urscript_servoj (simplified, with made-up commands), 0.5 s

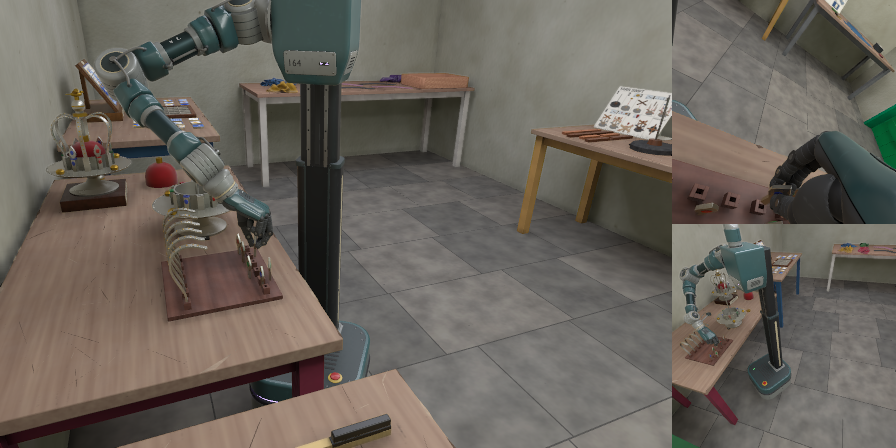R joints 60 46 -105 103 -84 38 114, 348 -56 829, 1 -1 -100, -32 95 -1, 0, tips 15 41 125, 23 56 125, 6 55 125, -10 43 56, -22 41 51. Torso joints 819. Base. Camera 1263 328 1308, -90 -18 -40, -21 98 3
servoj([1.0485, 0.7993, -1.8372, 1.7938, -1.4691, 0.6670, 1.9901])
rq_move(255)
set_thumb([0.015, 0.041, 0.125])
set_index([0.023, 0.056, 0.125])
set_middle([0.006, 0.055, 0.125])
set_ring([-0.010, 0.043, 0.056])
set_little([-0.022, 0.041, 0.051])
set_torso([0.819])
set_base([0.000, 0.000, 0.0000])

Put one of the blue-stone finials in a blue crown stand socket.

servoj([1.1057, 0.9708, -1.8229, 1.9302, -1.3525, 0.8901, 1.6769])
set_thumb([0.016, 0.058, 0.118])
set_index([0.022, 0.048, 0.122])
set_middle([0.005, 0.047, 0.122])
set_ring([-0.010, 0.043, 0.055])
set_little([-0.021, 0.041, 0.051])
set_base([0.000, 0.000, 0.0002])
